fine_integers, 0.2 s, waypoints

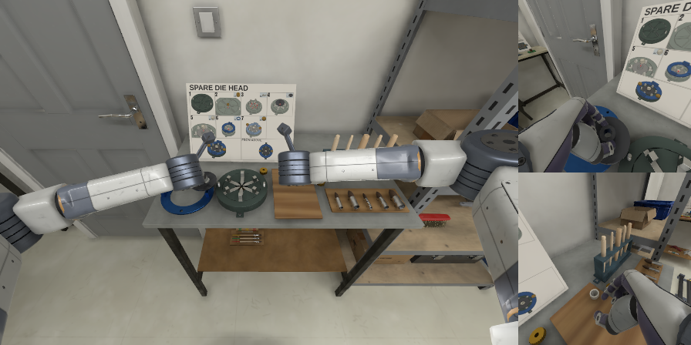R 598 -132 949, 54 19 -82, 34 -94 0, 12, tips 16 28 124, 15 66 125, 6 43 74, -10 41 66, -21 39 60. L 598 190 924, 42 -27 -87, -53 -85 0, 15, tips 14 -25 124, 15 -66 125, 7 -44 65, -10 -41 58, -21 -41 52. Base. Head 0 43. Camera 133 0 1381, 73 0 -68, 0 -100 0
59765,-13170,94853,-28592,-5026,-8993,1154,1552,2810,12423,1541,6601,12523,629,4327,7431,-984,4072,6633,-2149,3865,5974,59825,19030,92361,27892,-8074,7453,1456,1439,-2519,12416,1482,-6560,12541,680,-4390,6476,-958,-4068,5770,-2136,-4096,5240,0,0,0,-9,7522

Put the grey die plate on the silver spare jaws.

59734,-13197,94854,-28586,-5026,-8996,1173,1549,2819,12424,1588,6655,12494,624,4338,7453,-988,4074,6582,-2128,3859,5976,59846,13099,92574,26815,-10211,7168,4,1732,-4657,11769,1846,-4432,11796,679,-4489,6322,-1010,-4158,5651,-2118,-4123,5135,0,-1,0,-29,7513
